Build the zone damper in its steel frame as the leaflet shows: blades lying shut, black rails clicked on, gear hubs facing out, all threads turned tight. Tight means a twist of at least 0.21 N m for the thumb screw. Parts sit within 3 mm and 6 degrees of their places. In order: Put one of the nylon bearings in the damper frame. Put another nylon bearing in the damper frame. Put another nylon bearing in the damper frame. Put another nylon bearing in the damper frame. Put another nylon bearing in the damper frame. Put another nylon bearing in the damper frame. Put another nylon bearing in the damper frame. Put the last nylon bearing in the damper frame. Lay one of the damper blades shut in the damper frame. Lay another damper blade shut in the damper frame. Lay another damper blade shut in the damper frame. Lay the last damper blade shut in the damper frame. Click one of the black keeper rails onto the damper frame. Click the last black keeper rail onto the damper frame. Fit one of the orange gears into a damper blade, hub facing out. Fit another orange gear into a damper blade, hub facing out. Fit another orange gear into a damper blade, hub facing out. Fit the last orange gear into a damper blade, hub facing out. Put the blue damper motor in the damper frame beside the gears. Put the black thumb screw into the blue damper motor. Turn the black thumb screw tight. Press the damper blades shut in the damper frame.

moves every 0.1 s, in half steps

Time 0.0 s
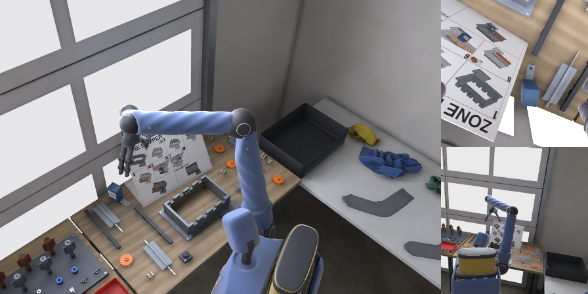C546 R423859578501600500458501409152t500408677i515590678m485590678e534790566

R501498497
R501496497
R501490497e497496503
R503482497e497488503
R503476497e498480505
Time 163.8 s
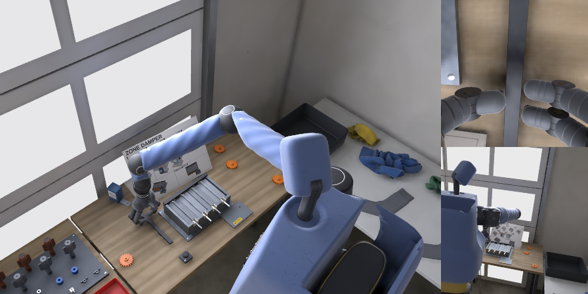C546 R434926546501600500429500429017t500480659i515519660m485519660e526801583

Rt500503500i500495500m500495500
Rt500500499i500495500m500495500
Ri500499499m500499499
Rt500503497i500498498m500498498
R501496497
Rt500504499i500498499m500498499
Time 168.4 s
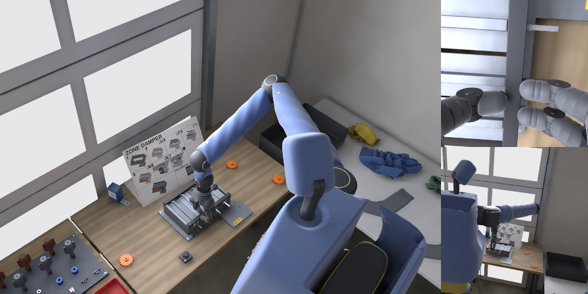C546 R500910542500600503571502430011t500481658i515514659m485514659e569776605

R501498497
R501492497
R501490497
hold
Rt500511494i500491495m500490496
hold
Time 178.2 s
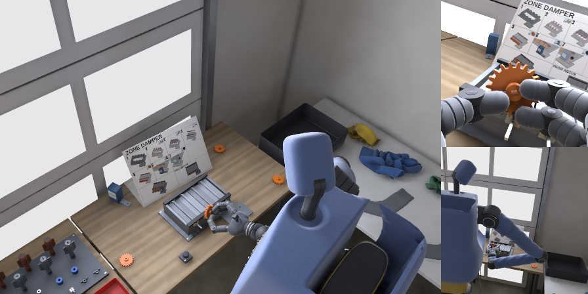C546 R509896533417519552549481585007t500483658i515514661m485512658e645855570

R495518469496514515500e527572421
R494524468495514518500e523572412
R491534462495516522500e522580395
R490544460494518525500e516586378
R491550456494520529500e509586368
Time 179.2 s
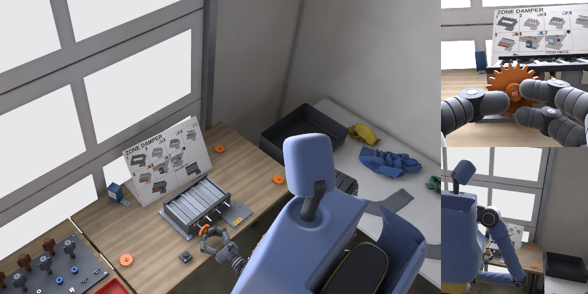C546 R502915522430494571570511570007t500483658i515514661m485512658e651891516

R492510506498500501500e510502480
hold
R499498498500500500500
hold
R499496498498500501500
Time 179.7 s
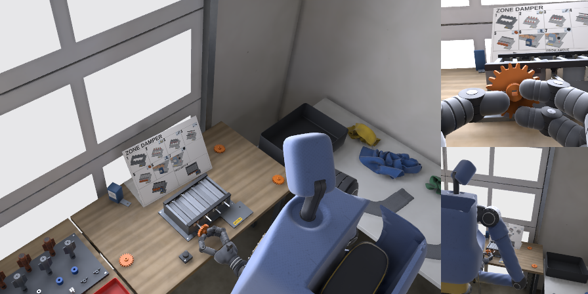C546 R502916522430495571570512570007t500483658i515514661m485512658e651892513

R497494499494506505500e506510466
R494494501489512510500e505520434
R492494502491510509500t500503499i500494497m500499500e504518437
R491496504495506504500e504508461
R493498508e506504475
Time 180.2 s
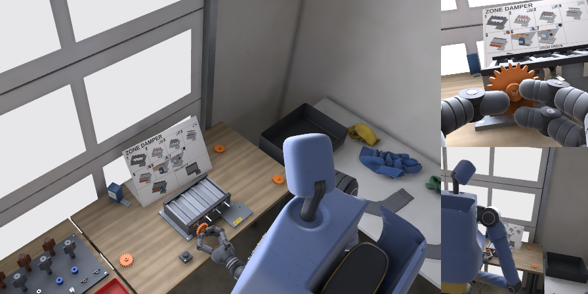C546 R500915523435496576574520565007t500483658i515514660m485511658e652895501

R491498509e505502482
R489500510503500497500e505500487
R487500510505498496500e504500489
R486500513506498495500e505500491
R486498513505498496500e504502494
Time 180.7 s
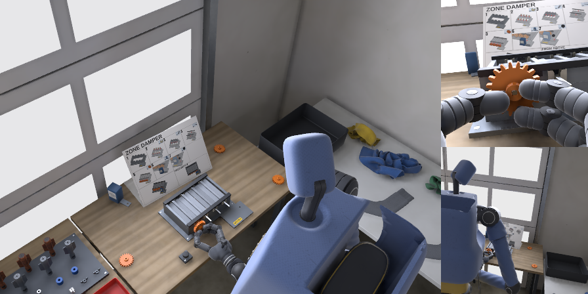C546 R497916527434495575574517565007t500483658i515514660m485511658e652896497

R488498512503498497500
R491498509
R494496507501500497500
R495496504
R496498502502500499500
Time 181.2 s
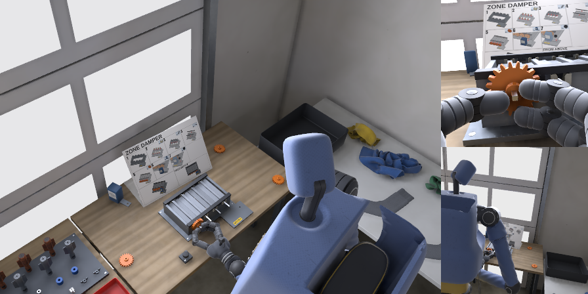C546 R495916530434496575574514566007t500483658i515514660m485511658e652896497

R498498501
hold
hold
R499498498
hold
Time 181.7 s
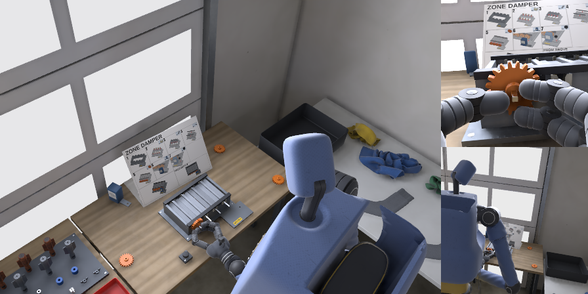C546 R495916530434495575574514566007t500483658i515514661m485511658e652896498

hold
R497498499
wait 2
Rt500504499
Rt500502499i500497498
Rt500499500i500500501
Rt500498500i500502500m500502500
Rt500497500i500503500m500503500
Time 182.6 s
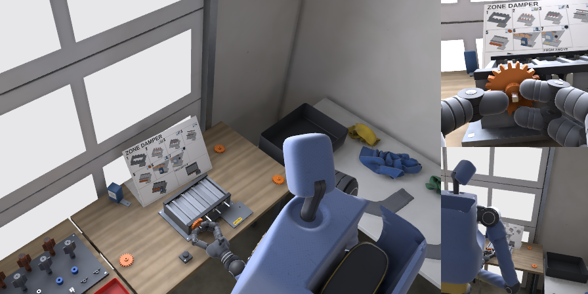C546 R494916530434495575574514566009t500482658i515515661m485511658e651896498

Rt500496500i500505500m500505500
Rt500496500i500506500m500507501
Rm500507501
Rm500505501
Rm500503501
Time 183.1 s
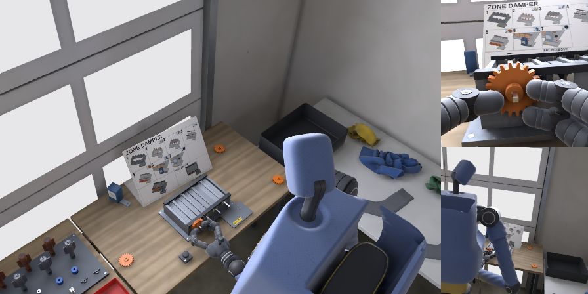C546 R494916530434495575574514566021t500477658i515521661m485520660e651896498

hold
R501498497i500500499
hold
R504498494
R507498490
R518496481501500497500e525494477
R535496471501498497500e548488456
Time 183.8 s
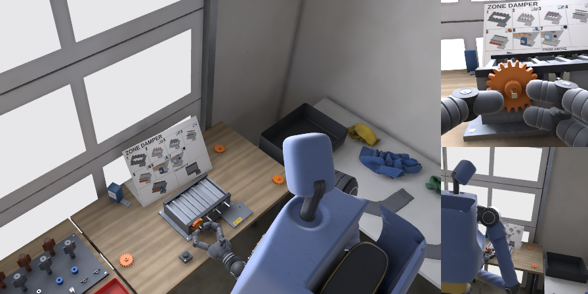C546 R497916528434496575574513566021t500477658i515521660m485521660e653896496

R546494475500496491500
R548490493501492484500e560464539
R545486517502486475500e561448589
R545486534504482470500e567434606
R543484542504480470500e569422611
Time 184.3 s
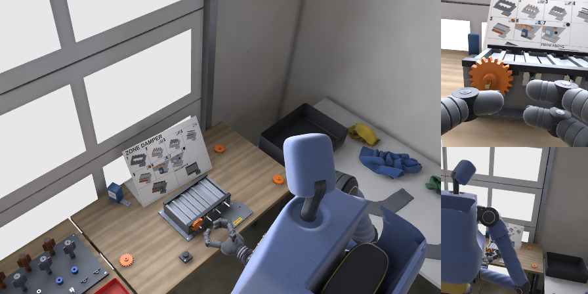C546 R509914530427508567567498574021t500477658i515521660m485521660e669886506

R544482543504478470500e566410615
R544482543506478471500e562398621
R543482542507476472500
R543482542507476472500
R544482543506476475500
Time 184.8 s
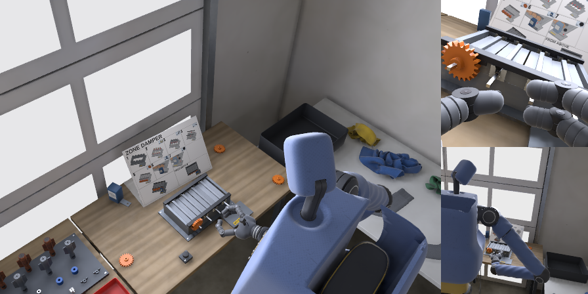C546 R520910541419525552548478585021t500477658i515521660m485521660e684860535

R544482543507474477500
R542484542508474479500
R542482542508474479500
R544486543510474478500
R549488548510472478500
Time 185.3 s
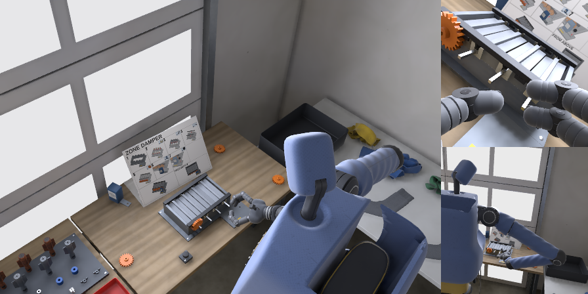C546 R532908552415538536522464591021t500477658i515521660m485521660e691826560

R549492550510470478500
R552492555510468478500
R558494559511468475500
R564494563512468473500
R566496566513466470500
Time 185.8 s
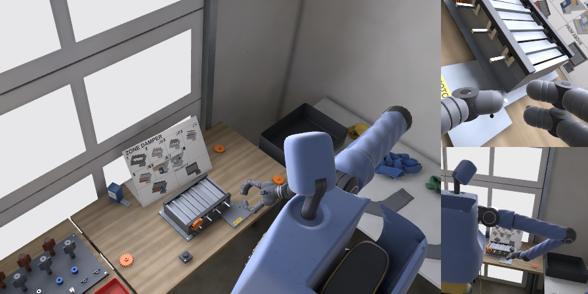C546 R547908567417554517487454588021t500477658i515521660m485521660e689786576

R567498568512466468500
R569502567511466466500
R569502569512468464500
R567504568512470464500
R564504567509472463500
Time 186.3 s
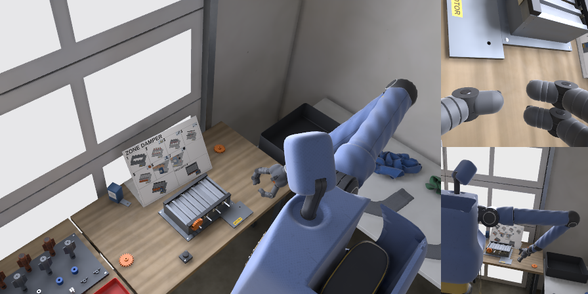C546 R565910585434575502450454574021t500477658i515521660m485521660e685756581

R562504564508476459500
R559504561508478456500
R558504559508478456500
R556506555507480457500
R554506554505480458500
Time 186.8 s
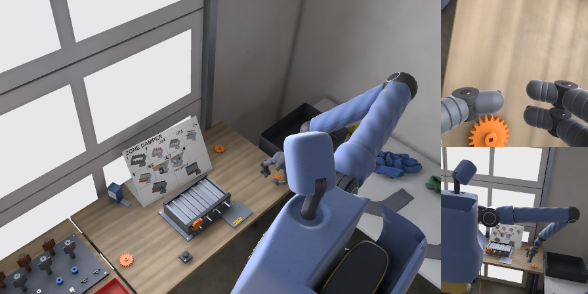C546 R582913601465594498424473558021t500477658i515521660m485521660e682749582

R553506553504482456500
R549508550505484458500
R545512545504486461500
R537516533503490468500
R524520518503492477500
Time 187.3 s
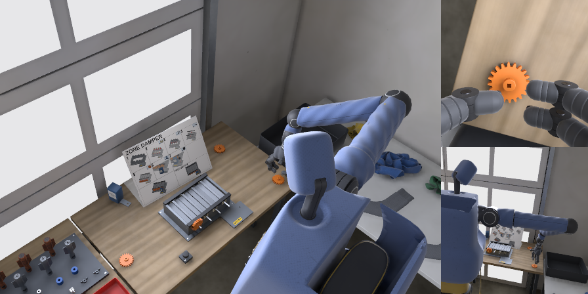C546 R594916614495600499412496547021t500477658i515521660m485521660e685770581

R511518506502496486500
R503512497
hold
hold
hold
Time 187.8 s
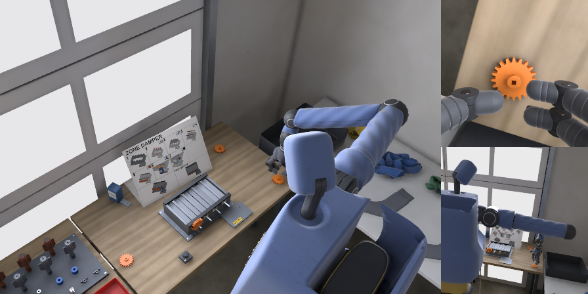C546 R595918615499600500411500546021t500477658i515521660m485521660e685781580

hold
R501512497
R502524499
R504530498
R504528498500500500500
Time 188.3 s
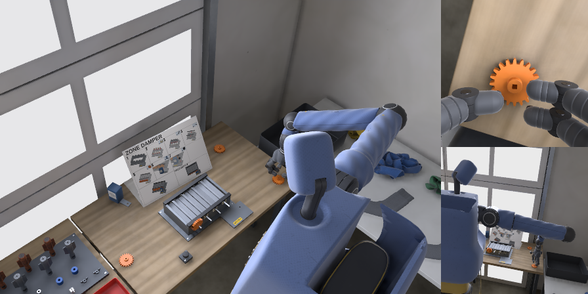C546 R596923615499600499411500546021t500477658i515521660m485521660e685786580

R501526497
R500522496
R500512496
hold
hold
hold
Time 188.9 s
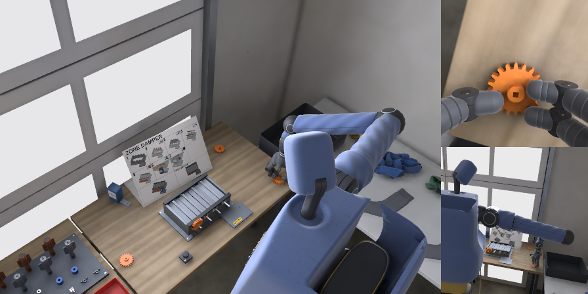C546 R596928615499600499411500546021t500477658i515521660m485521660e685791579

hold
hold
R502496499
hold
R501494497
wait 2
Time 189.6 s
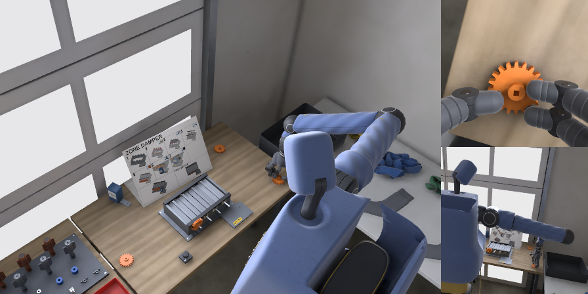C546 R596927615499600499411500546021t500477658i515521660m485521660e685791579

Rt500504500i500496500m500496500
Rt500505500m500495500
Ri500496500m500495500
Rt500504500i500496500m500495500
Ri500496500
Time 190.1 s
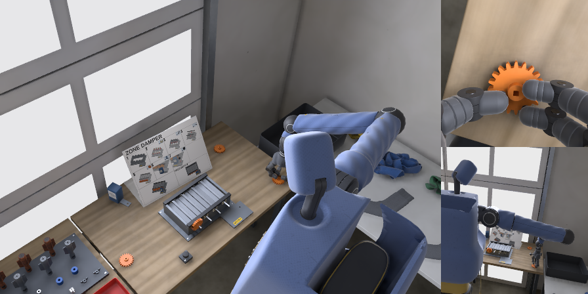C546 R596927615499600499411500546011t500482659i515517660m485515660e685791579

Rt500499500i500500501m500499500
Rt500500499i500499499m500499499
Rt500502498i500498499m500498499
Rt500503499i500497499m500497499
Rt500503499
